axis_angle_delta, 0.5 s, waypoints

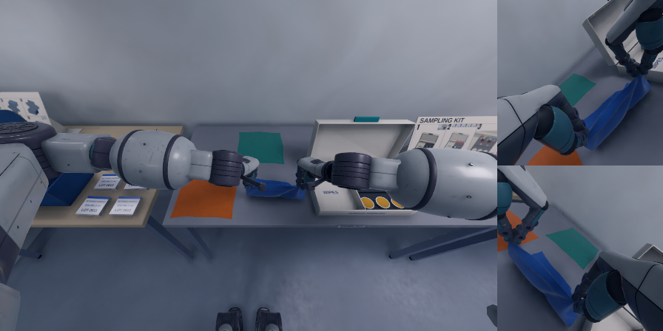R 497 -210 125, 1 0 -100, 98 21 1, 0, tips 20 47 153, 31 61 154, 6 62 154. L 501 -2 126, 1 -1 -100, -94 34 -1, 0, tips 21 -50 153, 31 -60 154, 6 -59 154. Base. Head 0 50. Camera 134 0 672, 64 0 -77, 0 -100 0

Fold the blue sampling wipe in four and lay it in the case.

right position: -3.5 0.0 -2.9; thumb: 0.5 3.0 -1.2; index: -0.3 -2.0 -1.0; middle: 0.1 -0.9 -0.5
left position: -3.5 0.0 -2.9; rotation: 0.83 -0.36 -0.42 0.1; thumb: 0.4 -2.9 -1.3; index: -0.3 1.9 -0.9; middle: 0.0 0.8 -0.5
base: 0.0 0.0 0.0
head: -0.1 0.0
